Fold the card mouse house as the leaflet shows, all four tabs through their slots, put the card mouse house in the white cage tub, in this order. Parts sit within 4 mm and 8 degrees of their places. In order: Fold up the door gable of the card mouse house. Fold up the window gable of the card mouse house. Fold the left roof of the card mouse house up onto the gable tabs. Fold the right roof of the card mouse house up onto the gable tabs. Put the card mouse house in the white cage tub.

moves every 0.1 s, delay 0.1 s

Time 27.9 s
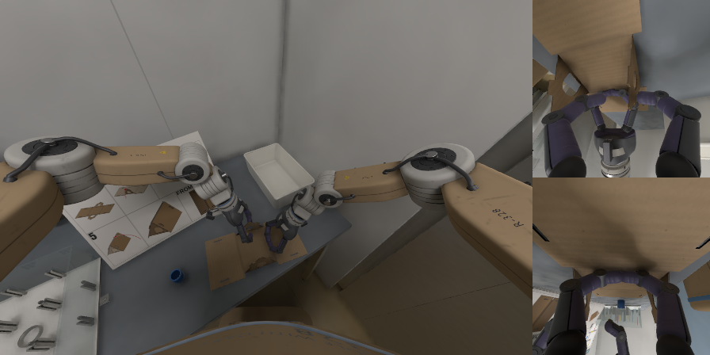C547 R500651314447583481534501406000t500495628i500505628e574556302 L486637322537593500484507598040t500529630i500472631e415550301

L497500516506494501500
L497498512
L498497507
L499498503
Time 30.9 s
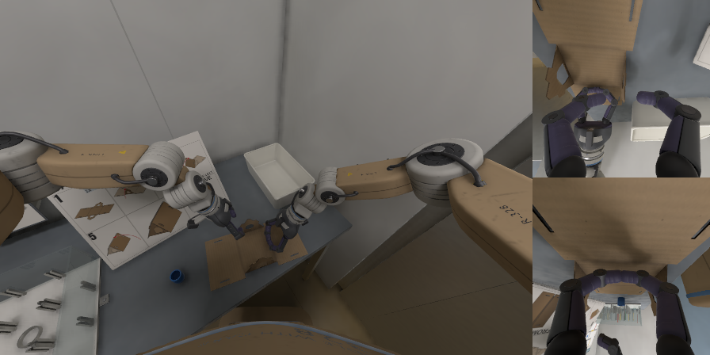C547 R501648313447583481534500406000t500494628i500505629e576553302 L476628319534592519448501585040t500529630i500472631e402548297

R497497498499500502500 L491508489500481500500
R495499497499500502500 L491508489500482500500e501504500
R494499497499500502500 L491507488500481499500e501504500
R493499497499500503500t500508495i500486491 L492507489500481499500e502506501
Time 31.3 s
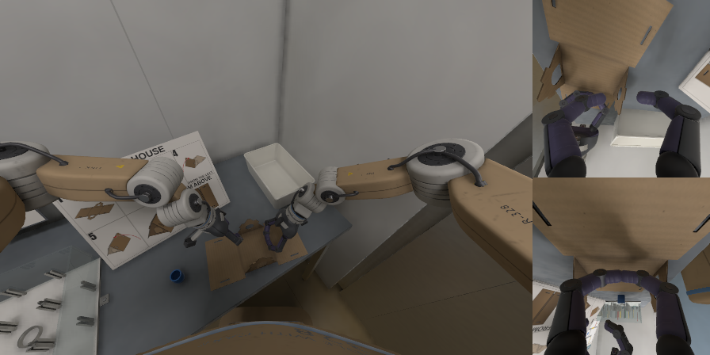C547 R499647312445582480534500406000t500495629i500505629e575554302 L472632315529592526429502571040t500529630i500472631e401550296

R492500496t500504497i500492495 L491508489499481499500e505508500
R493499496500500503500t500499500i500498499 L492507489499482499500e505507501
R493499496500500503500t500498500i500501500 L491507488500481499500e508509501
R494499496499500502500 L492507489500481500500
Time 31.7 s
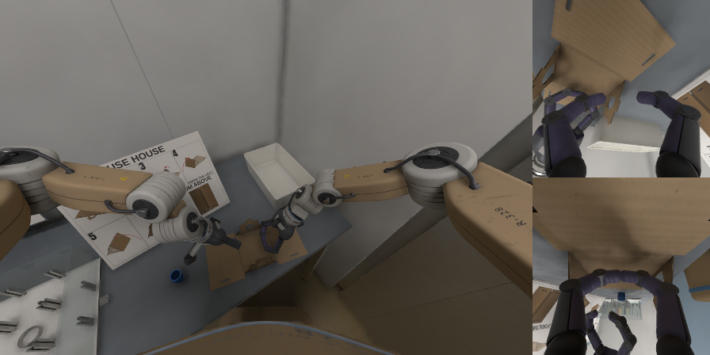C547 R496648311443579480534500406000t500493629i500505629e575556302 L469635311523592532413504549040t500529630i500472631e403552296

R494499496499500502500 L492508489499481500500
R495500497t500502498i500496497 L492508489499481500500e516502506
R496501498500500502500t500508495i500488492 L491508489500481499500e519496507
R497502498t500512491i500482486 L492507490500481499500e522493508
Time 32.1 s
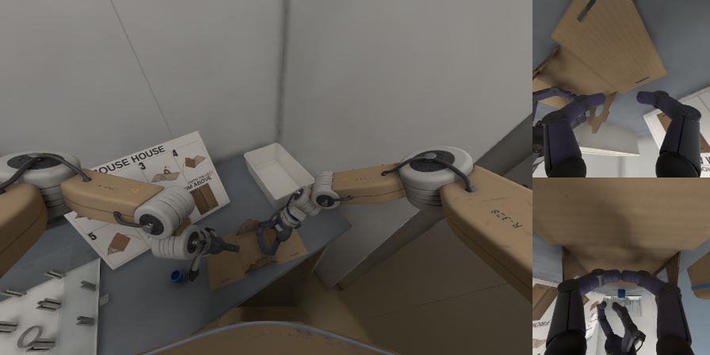C547 R493648310440577479534500406000t500492629i500506629e574557301 L465639307514592536403505524040t500529630i500472631e408555298

R499502498t500508495i500488492 L492507489499481500500e524494508
R499502498t500503498i500494496 L492506489499481500500e526494506
R500502499t500498500i500500501 L491507489500481499500e526495504
R500502499t500497501i500502501 L491507490500482499500e524495503
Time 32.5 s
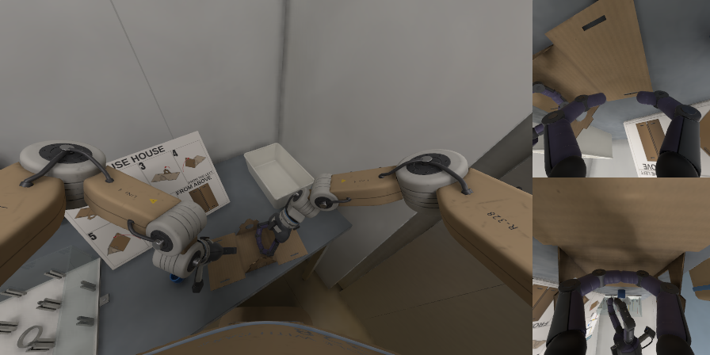C547 R492649310440577479534500406000t500493628i500505628e573559301 L460643303504592539400507494040t500529630i500472631e421552301

R500503499i500502501 L492507490499483500500e523495503
R500504498 L493505491499485500500e520495502
R501505498t500505497i500493495 L495503493500488500500e516496502
R500505499t500511494i500485490 L497502495500492500500e511496501
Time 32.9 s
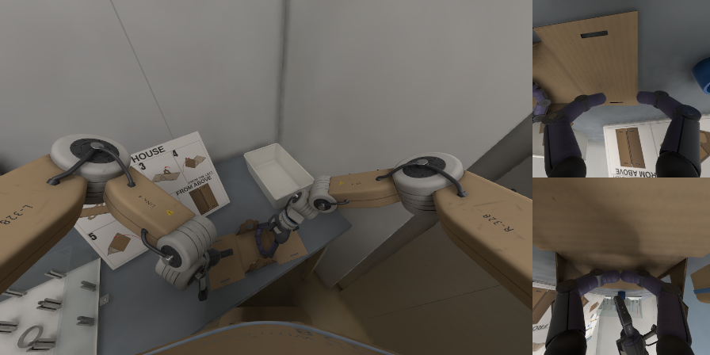C547 R492651310439577479534500406000t500491628i500507629e572560301 L457646299496592538404508472040t500529630i500472631e429551302

Rt500513493i500482488 L498501497e504497501
hold
hold
Ri500483489
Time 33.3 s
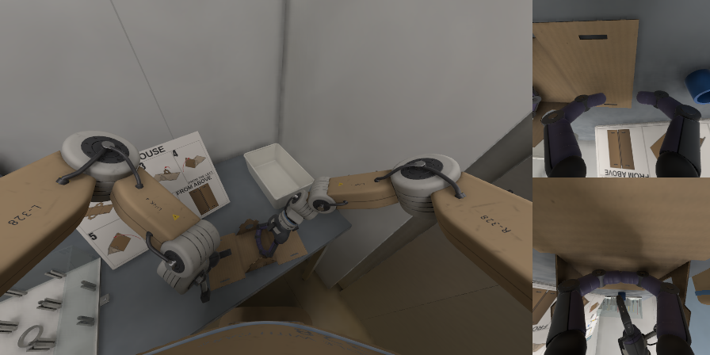C547 R492651311439577479534501406000t500494627i500505627e572561301 L456647299494592538406508467040t500529630i500472631e431550302

Rt500511494i500482489
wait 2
R501504498t500512494 L500506499
R500505498 L500512499
Ri500481489 L500512499
L500508499
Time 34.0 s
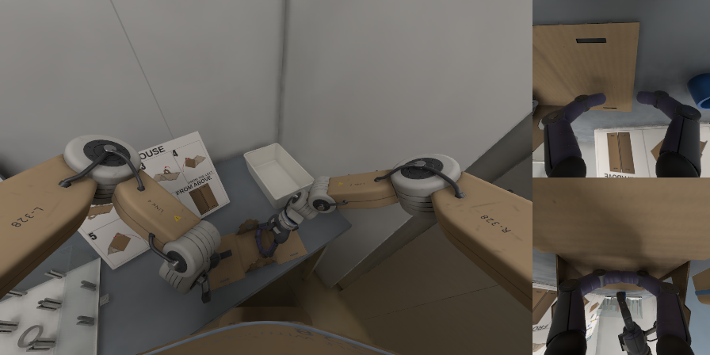C547 R492651311439577479534501406000t500494627i500505628e571561301 L456649299494592538406508467040t500529630i500472631e430552302

L503504500
L506501501
L507501501
L506500501t500500502
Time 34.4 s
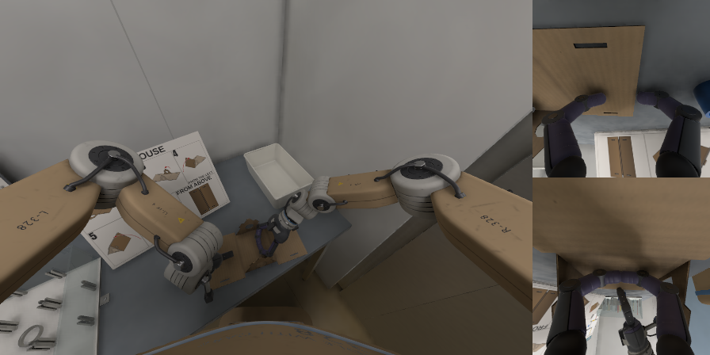C547 R492651311439577479534501406000t500494627i500505628e571561301 L457652300494592538406507467040t500529629i500472630e431554302

Lt500499502
L503499500
L503498500t500497501
L503496500t500496501
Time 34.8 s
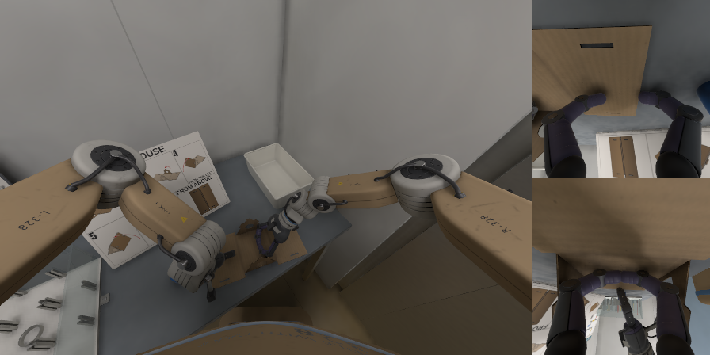C547 R492651311439577479534501406000t500494627i500505628e571561301 L458651300493592538406507467043t500531630i500472630e432554302

L502493500501500497500t500495501
L502490500502500495500t500494500
L502488500502500494500
L503486501503500493500t500493497
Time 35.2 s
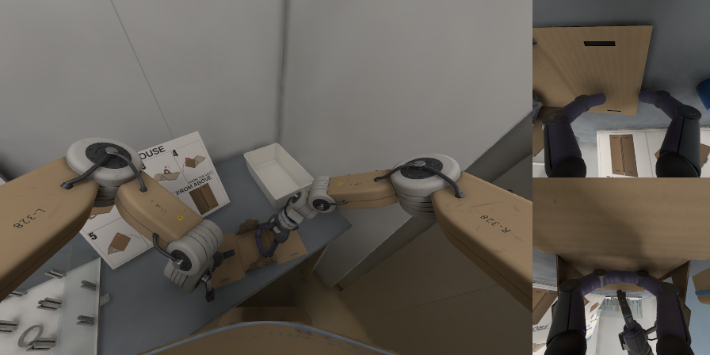C547 R492651311439577479534501406000t500494627i500505628e571561301 L458649300496592538406510467043t500532633i500472630e430553302

L504484501503500491500t500493497
L505482501504500490500t500492496
L507481502504500489500
L509479502505500488500t500491496e478490499
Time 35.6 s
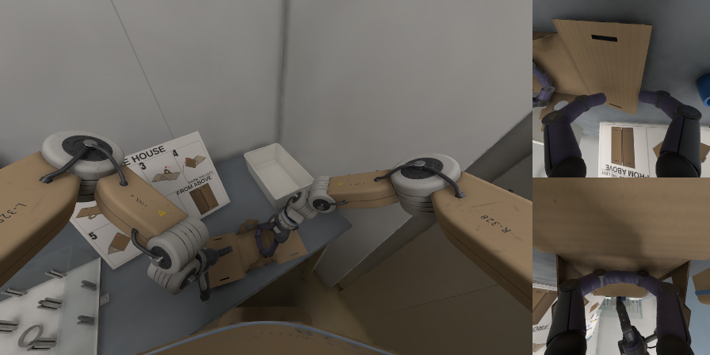C547 R492651311439577479534501406000t500494627i500505628e572561301 L459644300506591542408521467043t500531632i500472630e424550302

L512477503505500488500
L515476504504500488500t500491497
L519476505504500488500
L523477506504500489500t500493500
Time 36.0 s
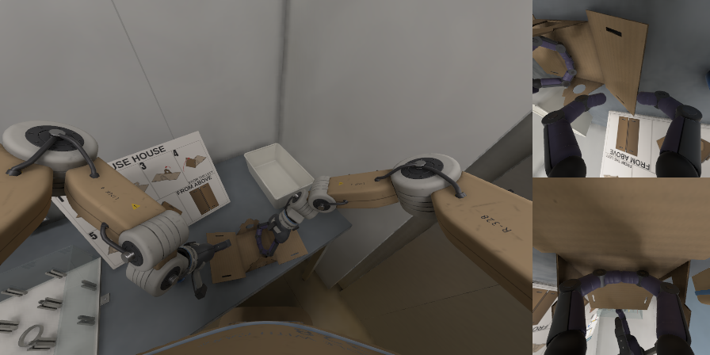C547 R492651311439577479534501406000t500494627i500505628e572561301 L462635302519586547412536469040t500528628i500472630e415545302

L528479506504500490500
L530481507503500491500t500500503
L531486508502500493500t500503504
L531489509502500494500t500504503
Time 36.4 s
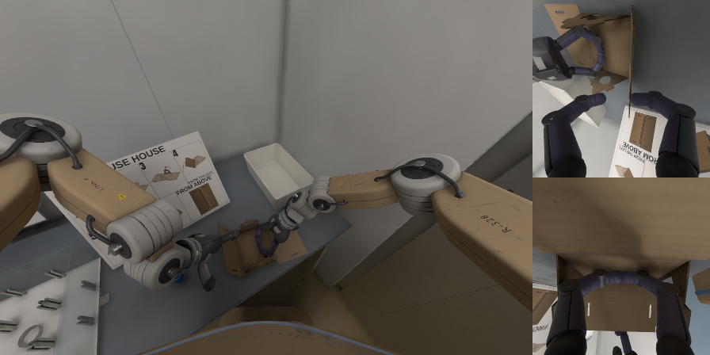C547 R492651311439577479534501406000t500494627i500505628e571560301 L473626305531580551418550471033t500522628i500472630e415542302

L531493508502500494500t500504502e515500503
L530497508502500495500t500504502e513505502
L525500507502500497500t500504501
Ri500481488 L520502505501500498500
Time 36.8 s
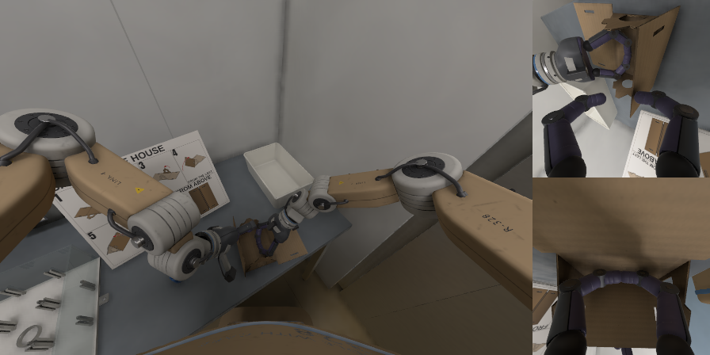C547 R492651311439577479534501406000t500494628i500505628e571560301 L485624310536577553422556472038t500527631i500472630e422542303

L515505503t500502500
L511505502
L508505501
L506504501
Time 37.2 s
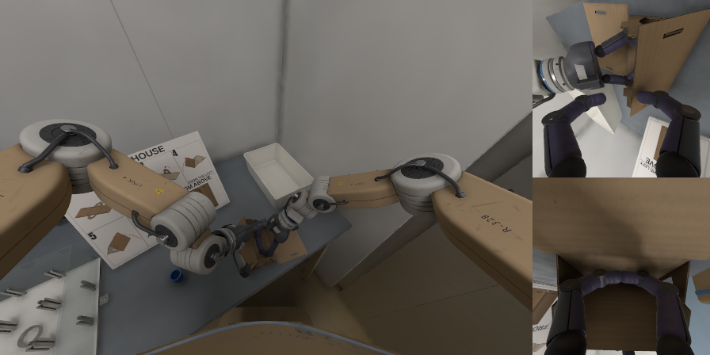C547 R492651311439577479534501406000t500494627i500505628e571560301 L491626311537576553422557472041t500529631i500472630e424545303

L504502500t500500499
L504501500
hold
L503500499t500499501
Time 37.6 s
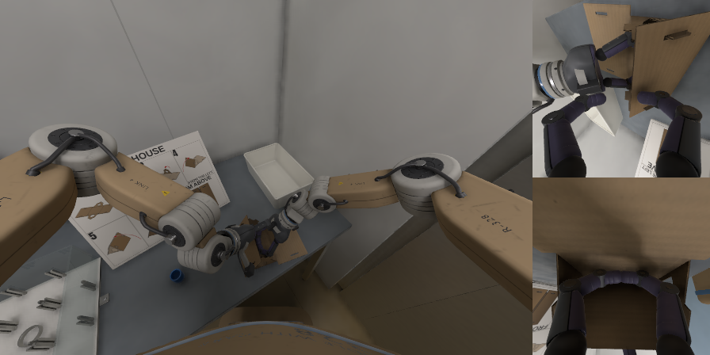C547 R492651311439577479534501406000t500494627i500505628e572560301 L492628312537576553422557473041t500530629i500472630e425547303

hold
Lt500498502
hold
Lt500498502
Lt500498502
hold
R500505498 L503499499
R500500498 L500498498t500498502
R502494499i500482489 L496495496
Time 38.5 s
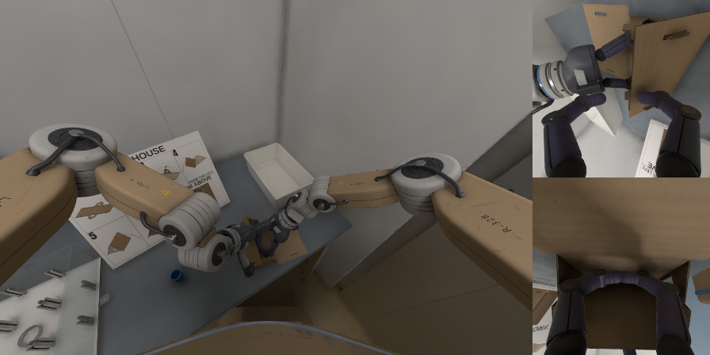C547 R492651311440577479534500406000t500494628i500505628e572560301 L492627312537577553422556473040t500529630i500472630e425547303

R509487501499501500500t500504497i500491494 L486490493501500499500
R518481504499503500500t500490501i500509500 L478486490502502500500
R523482505499508499500t500482502i500522501 L477489490503507502500t500501499
R524485506498513498500t500481503i500523502 L481494491505512504500e457500491
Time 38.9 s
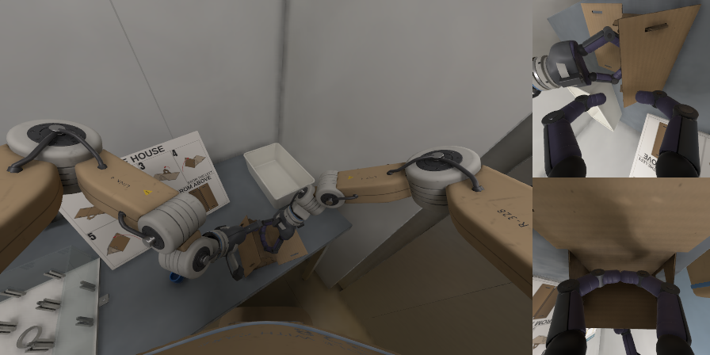C547 R497646312439577480530499405001t500489629i500507628e576557301 L486624309538576553422557475039t500527631i500472630e420545302

R522488506497516497500t500485502 L488500493506515505500e455510487
R520491506497518497500 L493504495506517506500
R517493505497518497500 L497506497506517506500
R517494505497517497500 L498505498507517505500
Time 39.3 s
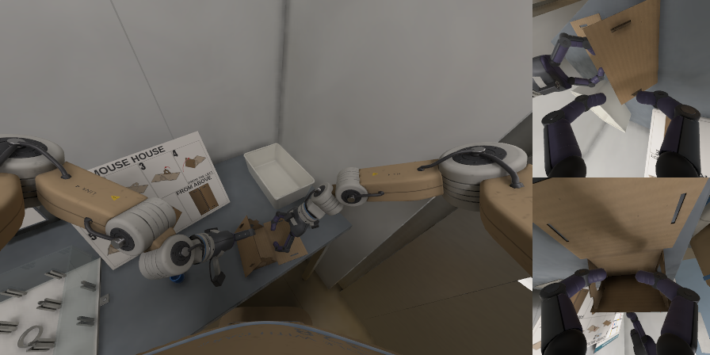C547 R507642316439579493504495400040t500471631i500528630e591553299 L481626307544575550414551500040t500528630i500472630e401550296

R516495504497517497500t500501499 L498505498507518505500
R513496503498517497500 L497505498507518505500
R511499502498518497500 L497506498507518505500
R509501502497518497500e505500498 L497506498507517505500
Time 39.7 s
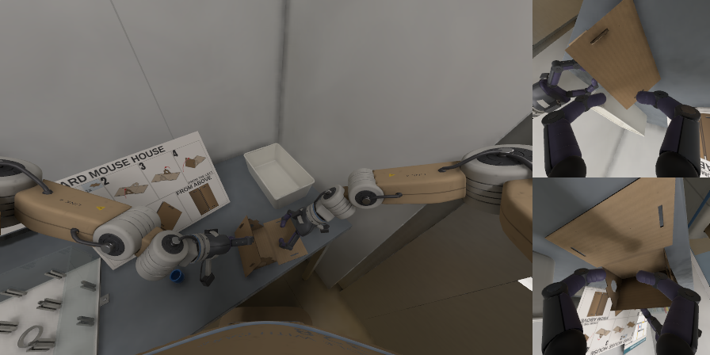C547 R512641318442581504482492402040t500472630i500528630e596553298 L480628307549574546413544523040t500528630i500472630e394554292

R507502502497517497500 L497506498507517505500
R507502502497518497500 L497506498507518506500
R506502501498517497500 L497506498507517506500
R506502501498517496500 L497506498507517505500e497497498
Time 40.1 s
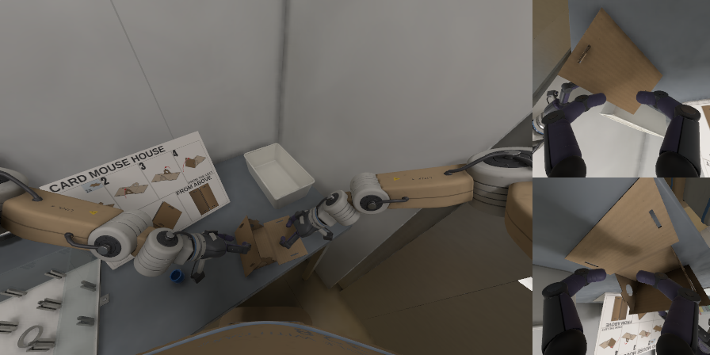C547 R516642319449584516454489412040t500472630i500528630e598554297 L479631306555574539420532551040t500528630i500472630e388555288

R506502501497518496500 L497507498506517505500
R506502501497518497500 L497506498506517506500
R506503501498518497500 L497506498507517506500e497500498
R506503501498517497500 L497506498507516506500e497503497
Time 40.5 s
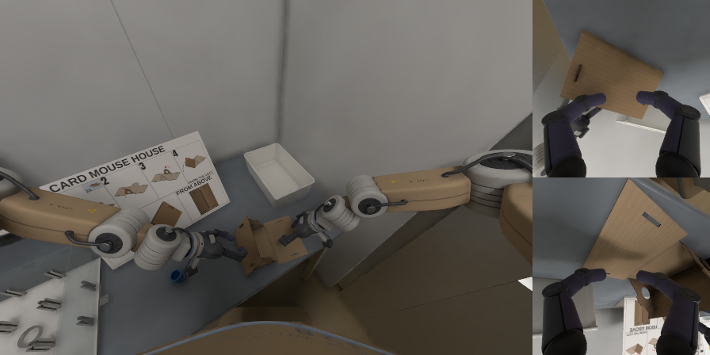C547 R518643320457587524435488425040t500472630i500528630e597554297 L478634306557575533431522569040t500528630i500472630e388554288

R506502501497517496500 L497506498506516506500e498502498
R506502501497517496500 L498506498506517505500e501498501
R506502502498517497500 L498506498506517505500
R506503502498517497500 L499506498506516506500
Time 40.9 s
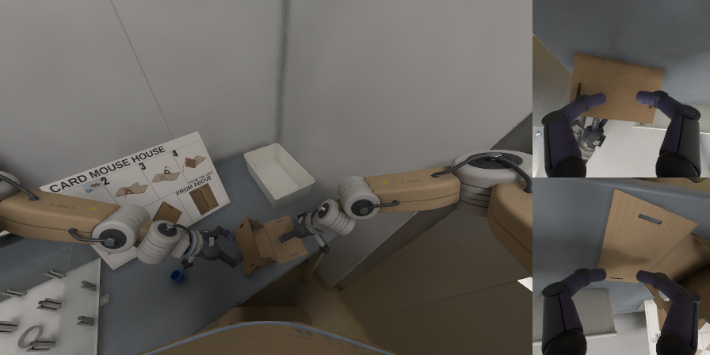C547 R521645322469590530416489446040t500472630i500528630e592556298 L477638305559577525451509587040t500528630i500472630e387554287

R506502501498516497500 L503508500506514505500
R505501501498513497500 L507509502505512504500
R503501500498510498500 L511509503
R502501500499507498500 L513508503501503501500
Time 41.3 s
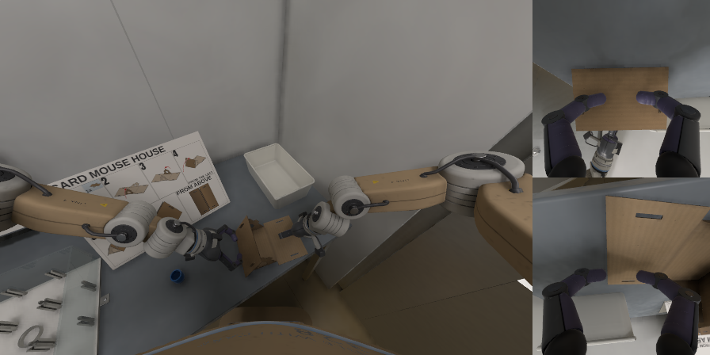C547 R523646322478592533408491462040t500472630i500528630e589557299 L478641306558579521466500594040t500528630i500472630e390554289

L509505502
R501499499 L504501500
hold
hold
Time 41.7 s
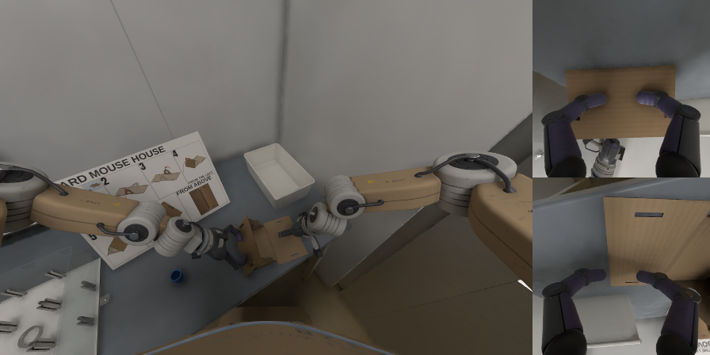C547 R524647323480592533406492466040t500472630i500528630e587557300 L481643307558579520467500594040t500528630i500472630e394556291

hold
R501505499e498502500 L501499499
R501511499e497504500
R501512499e498506499 L502499499
R500509499 L502498500500499500500
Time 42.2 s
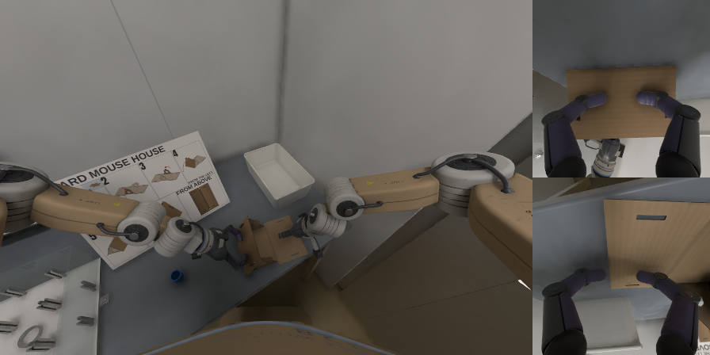C547 R524650323480592533406492466040t500472630i500528630e586558300 L482643306558579521467500594040t500528630i500472630e394556291

R497504497
R494501496 L501499499
R493501496
R494501497t500500501 L500499499
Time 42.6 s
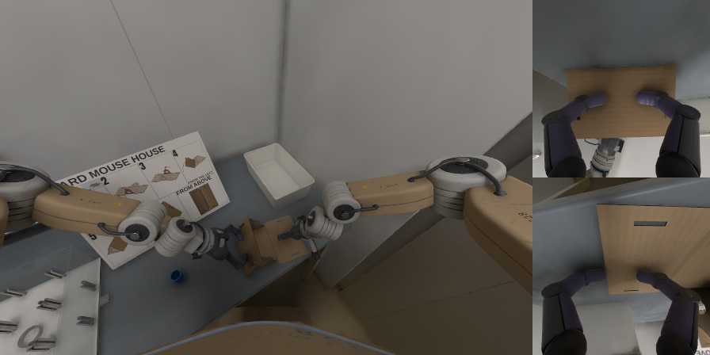C547 R523651322481592533406493466041t500471629i500528630e584559300 L482643307558579521466500594040t500528630i500472630e394556291

R495501497
R497500497
R497498498t500503501
R498496498t500504501 Li500500501
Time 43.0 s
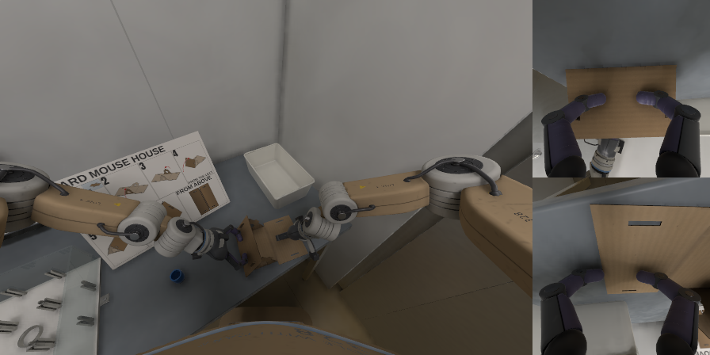C547 R522651322481592533406493466043t500469630i500528630e583559300 L482643307558579521466500594040t500528630i500472630e394556291

R498493498499500503500
R498490498499500505500t500505499
R498487498498500506500t500506498 Lt500501500
R497486498497500507500
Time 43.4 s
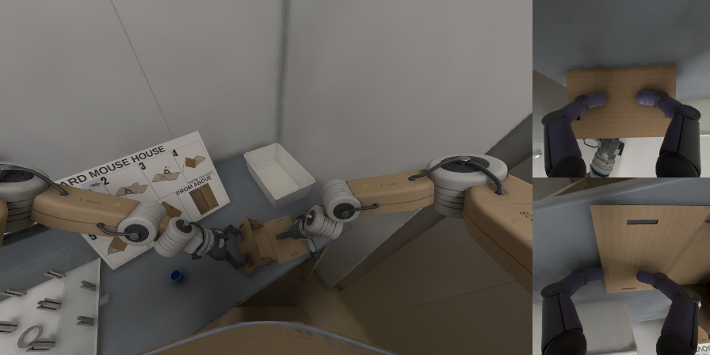C547 R522649322478592532406489467043t500469632i500528630e587558299 L482643306558579521466500594040t500528630i500472630e394556291

R497484498497500509500t500507497
R496482497497500510500t500507497
R494480497497500511500t500507497
R492480496496500512500t500507497
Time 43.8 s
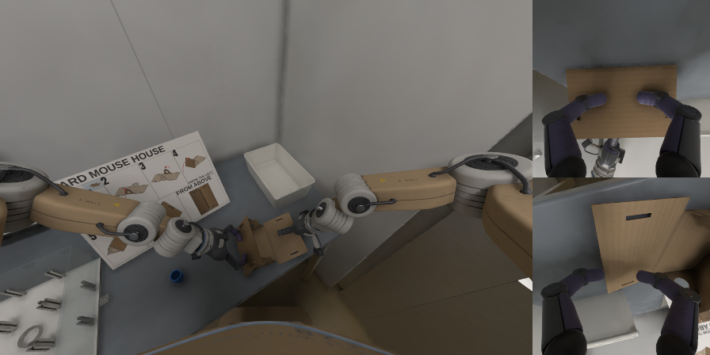C547 R521642322467590528408477468042t500470631i500528630e595556297 L481643306558579521466500594040t500529630i500473630e394556291

R489478495496499512500 Li500499502
R488476494496499512500 Lt500500501
R484475493496499512500
R482477492496500510500
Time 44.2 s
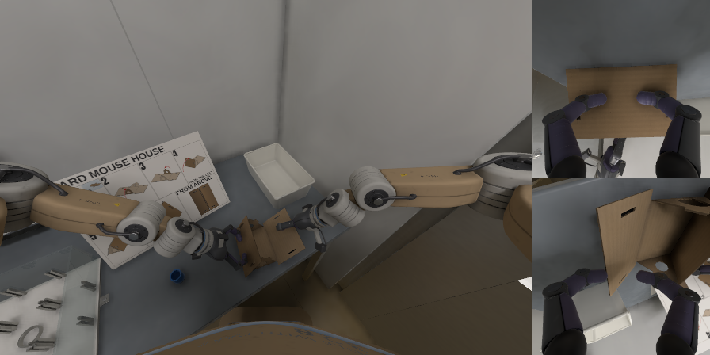C547 R517635320455586524413463469037t500474628i500528630e600554296 L481643306558579521466500594040t500529630i500473630e394556291

R478479491497500509500t500501501e497496502
R474481490497500508500t500499502 Li500498501
R471485489498500507500t500498502
R470489488498500506500t500497501 Li500498501
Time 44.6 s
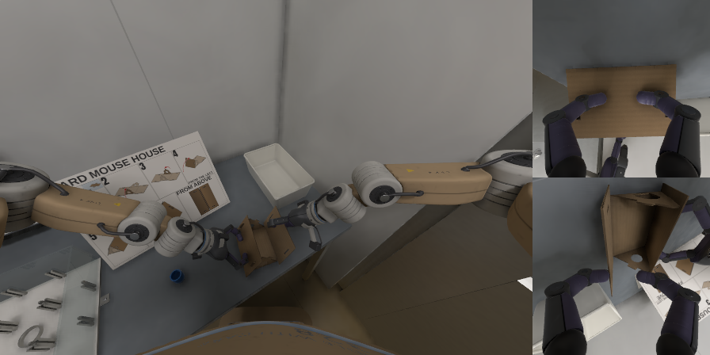C547 R508627317444581520418451471036t500476629i500528630e600553296 L482643307558579521466500594040t500529630i500472631e394556291

R471494488498500505500t500497501
R472497489499500504500
R475501490499500503500
R481503492t500499500
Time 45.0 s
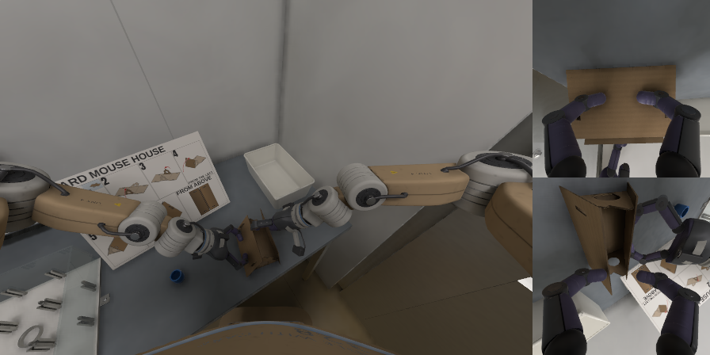C547 R494624312438577518422444472040t500472630i500528630e591557299 L482643307558579521466500594041t500529631i500471631e394556291

R486505494500500501500
R490506495
R493506495 Li500500499
R494504496e493503501
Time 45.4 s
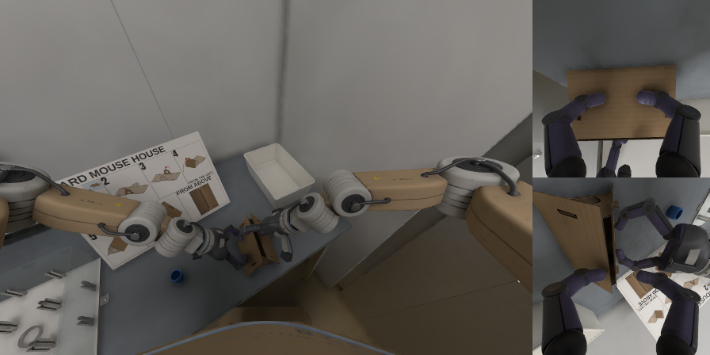C547 R489627310438576517423443473040t500471630i500528630e586560299 L482643307558579521466500594041t500529631i500471631e394556291

R495503497e495502501
R496501498e496501501 Li500501500
R497501498e498502500 Lt500499499
Re499501500
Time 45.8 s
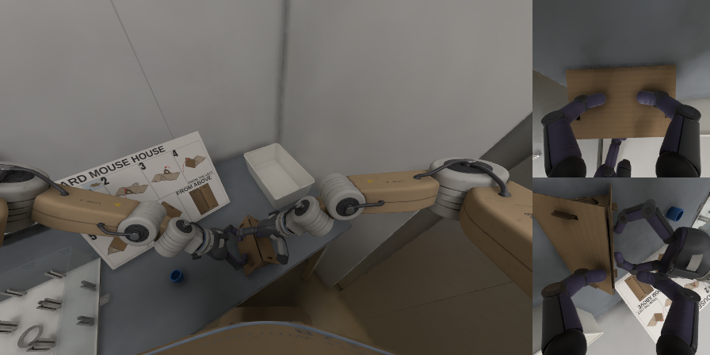C547 R487627310438576518422443473040t500472629i500528630e585560299 L482643307558579521466500594041t500529630i500472630e394556291

R498500498t500499502
hold
Rt500499503 Lt500500501
hold
hold
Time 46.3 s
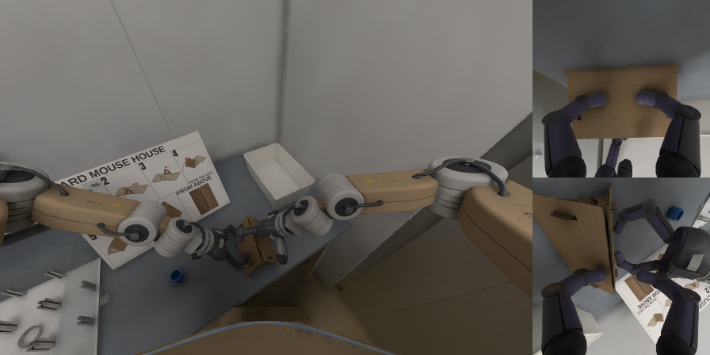C547 R487628310438576518422443473040t500472629i500528630e584560300 L482643307558579521466500594039t500528630i500472630e394556291

R502491499500499501500 L500496499t500501501
R506481501501497500500t500498503 L498493498
R511475505503489497500t500500501 L494490497
R514475507506481494500t500501499 L493488496
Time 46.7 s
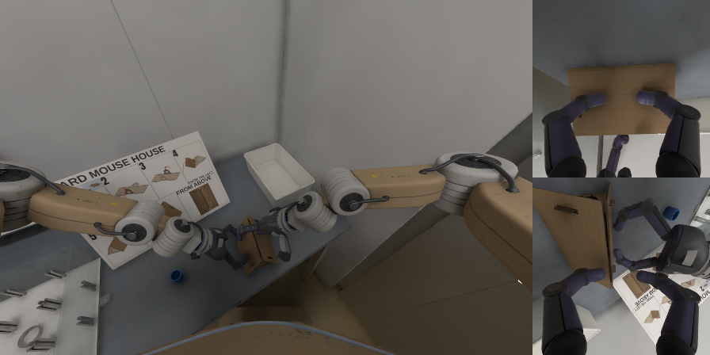C547 R489622310438577515424445467041t500470632i500528630e587555300 L481641306558579521466500594040t500529630i500472631e392555291

R514478509508475492500 L492485496
R512483510509473491500 L492482496
R511485510509472491500t500500499 L492478496
R512485509509471490500e486468504 L493475496e493480498
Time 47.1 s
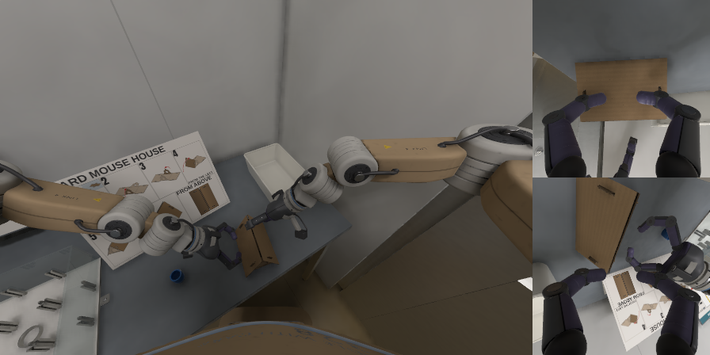C547 R494616314443582505434457438040t500472631i500528630e587546302 L477635305558579521466500594040t500529630i500472631e389551289

R512485508509472490500e483467502 L497474498500500501500
R512485508509472490500 L501474499
R514485510509472490500 L507475502499500503500
R518486512509472490500 L512478503498500504500
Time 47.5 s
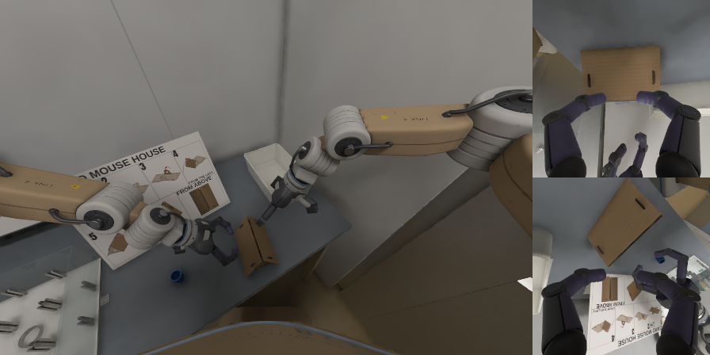C547 R500610318457590494464477409040t500472630i500528630e580530303 L477624305557580521466500594040t500529630i500472631e388541290

R523485516508472491500 L516485505498500506500
R528484520509472491500 L519490506498499506500
R531483522509473490500 L518494505498499506500
R532483522509473490500 L516495504498500506500
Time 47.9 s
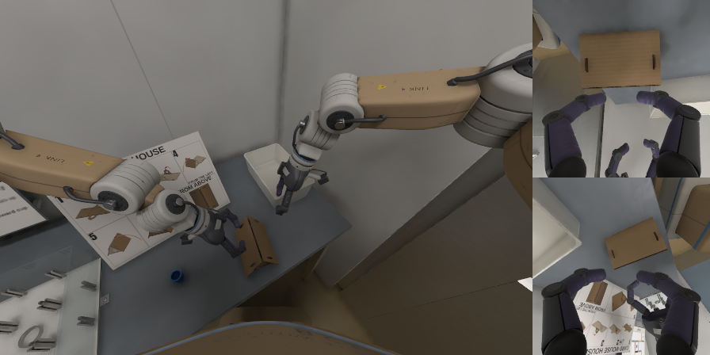C547 R511604326472596491501491400040t500472630i500528630e574519301 L483620307550584519465500594040t500529630i500472631e400533296

R529484520508475491500 L513496504498500505500
R525487516507479493500 L511497503499499504500
R518490512505485495500 L509497502499499503500
R513493508504490496500 L507497501499500502500
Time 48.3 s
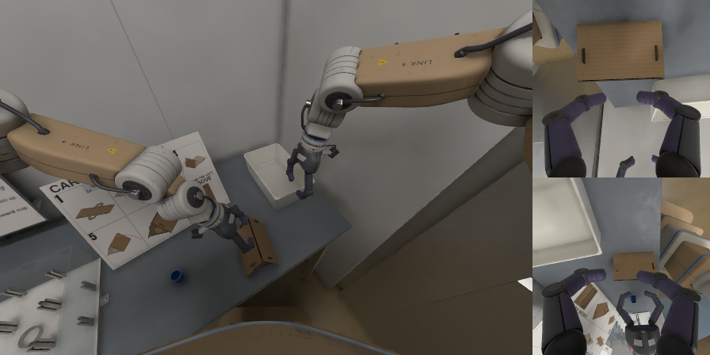C547 R522598334484599494530499405040t500471630i500528630e570512299 L488619309545588517464500593040t500529630i500472631e409530299

R507496503503494497500 L504498500
L501499499500500501500
L500499499
R500499499
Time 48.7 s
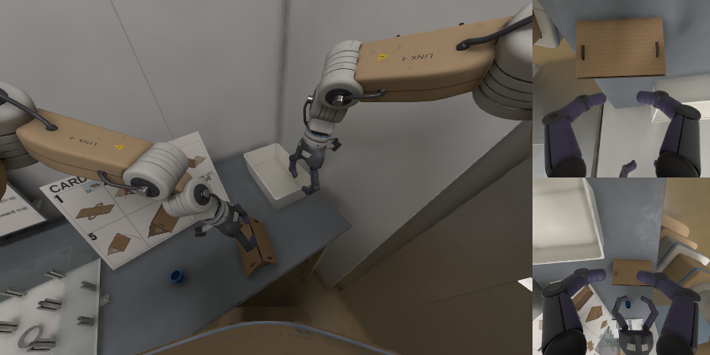C547 R523598335487599495535500406040t500471630i500528630e569510298 L489619309544588516464500593040t500529630i500472631e411529300

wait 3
Lt500503502i500497502
Lt500520508i500480509
Lt500546508i500452510
Lt500559498i500436498
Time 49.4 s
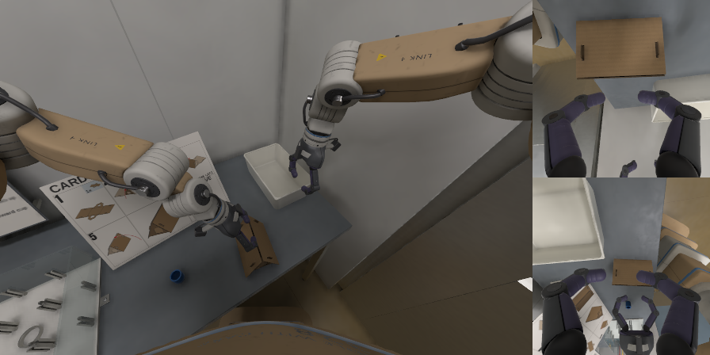C547 R523598336487599495535500406040t500471630i500528630e569511298 L489619309544588516465500593050t500534634i500467634e411529300

Lt500550488i500446488
Lt500529487
Lt500512492i500488492
Lt500504497
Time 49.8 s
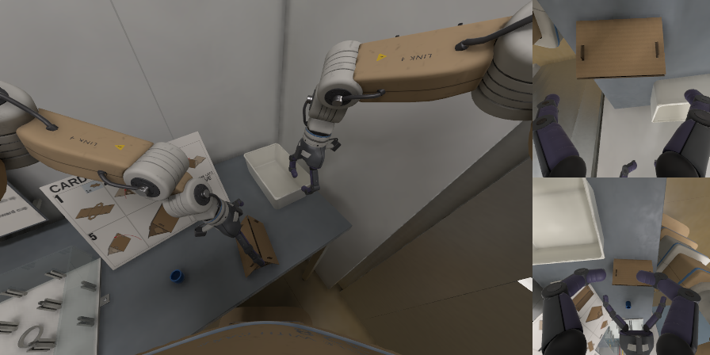C547 R523598336487599495535500406040t500471630i500528630e569511298 L489619309544588516465500593126t500599628i500401631e411529300

hold
L501503499t500495505i500506503
L501511499e504509502
L501518499i500506503e503513502
